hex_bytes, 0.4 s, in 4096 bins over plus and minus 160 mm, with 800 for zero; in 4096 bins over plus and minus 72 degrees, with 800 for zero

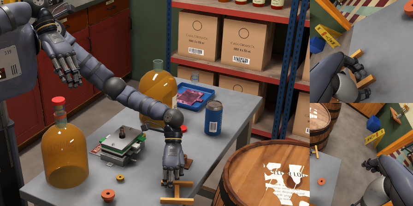R -261 528 1154, 0 100 0, 68 0 -73, 96, tips 15 -12 123, 21 106 124, 4 106 125, -13 107 122, -28 104 102. L 47 965 1213, 0 100 0, 5 0 100, 27, tips 15 -26 125, 23 -68 125, 6 -68 125, -10 -40 66, -21 -39 59. Camera 987, 0 47 88, 100 0 0

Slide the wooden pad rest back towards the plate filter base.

800800800800800800000800800800800800800800800800800800800800800800802800808800800800D358017B48007FF84280980083F800800800800800800800
